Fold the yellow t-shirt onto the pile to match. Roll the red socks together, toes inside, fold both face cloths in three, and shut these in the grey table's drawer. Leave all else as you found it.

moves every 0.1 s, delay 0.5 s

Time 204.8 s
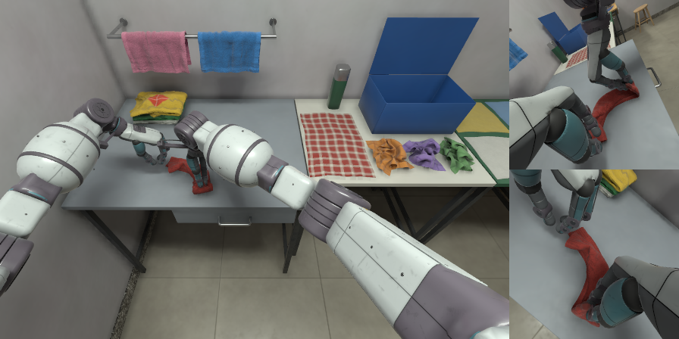C549 R447680393506590456487544589000t522548654i530566656m506561655e538615322 L406670410500600500410500457004t521454653i530430654m506430654e375615292 E500549

R499505507495500499500e442466494
R501503504497500499500e454474493
Re478486496
hold
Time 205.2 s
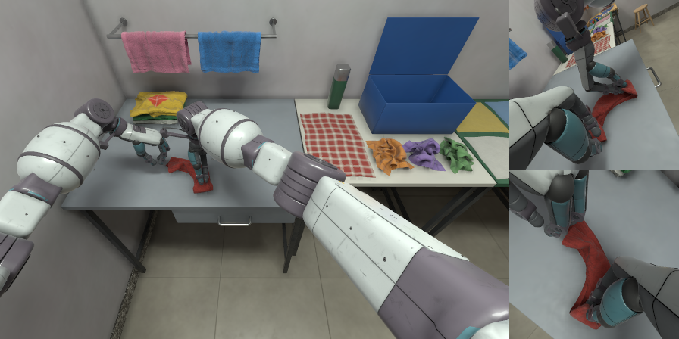C549 R447682398509580440489560579000t522549654i530566656m506561655e523601327 L406670410500600500410500457004t521454653i530430654m506430654e375615292 E500549

hold
hold
hold
R499501499
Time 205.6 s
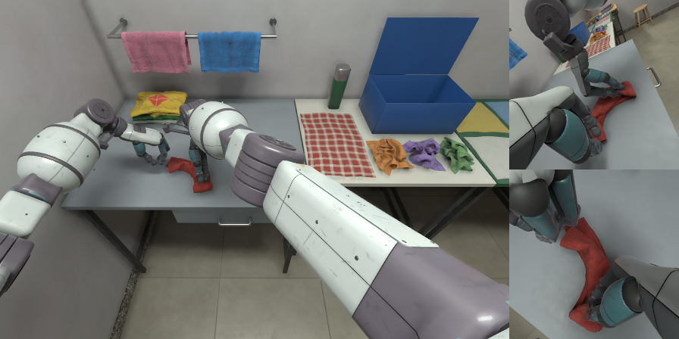C549 R446684400509574434489567573000t522549654i530566656m506561655e502588325 L406670410500600500410500457004t521454653i530430654m506430654e376615292 E500549

hold
R500500500
R500500500
hold
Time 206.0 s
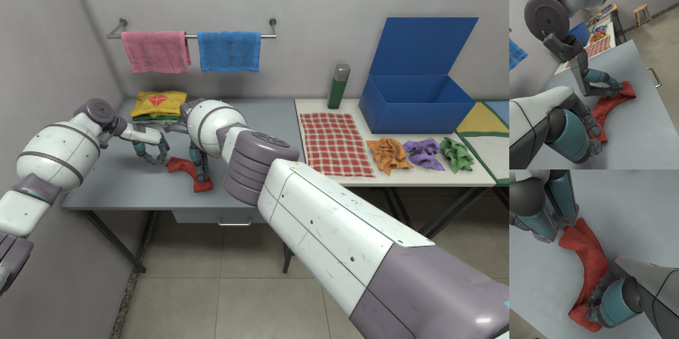C549 R446684400510574434489567574000t522549654i530566656m506561655e501587325 L406669410500600500410500457004t521454653i530430654m506430654e375615292 E500549

hold
hold
hold
R499499503503500501500t501516495
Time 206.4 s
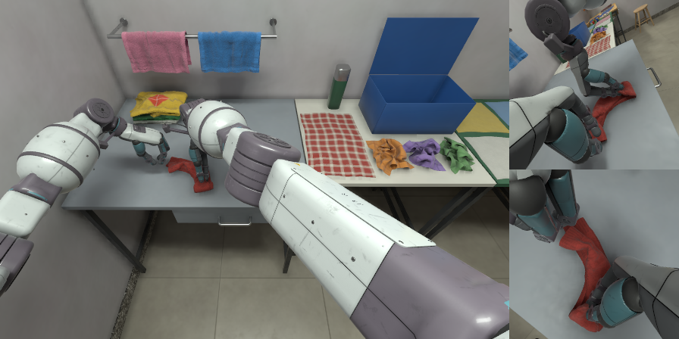C549 R446684400510574434489567574000t522549654i530566656m506561655e501588325 L406670410500600500410500457004t521454653i530430654m506430654e375615292 E500549

R499499502507499501500t501509497i500495498m500501499
R501501500508499501500t500498498i500508500m499510499e555525510
R501501499510499502500t500491499i500510499m500515500e550516509
R500498501513500502500t500489499i500511499m500515500e550508510
R500498500516500503500i500507499m500508500
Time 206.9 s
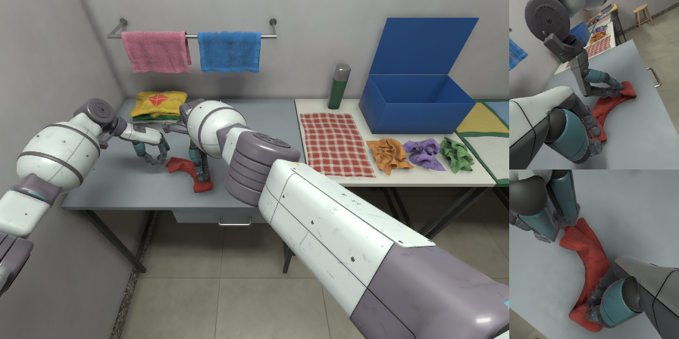C549 R446684400510574434489567574000t522549654i530566656m506561655e501588325 L406669410500600500410500457004t521454653i530430654m506430654e375615292 E500549

R499499499517500503500t500496500i500503500e545507505
R500499499517500503500
R500497500517500503500e532510497
R501501498516500503500
